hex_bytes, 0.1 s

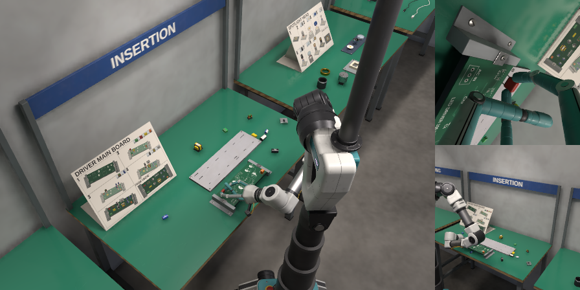R 32 1458 1131, -66 56 50, -46 -83 31, 43, tips 0 53 154, 14 6 202, -13 6 202. Base. Camera 1513, 0 71 70, 100 0 0

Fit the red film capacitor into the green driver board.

800800800800800800D73800800800800800800800800800800800800
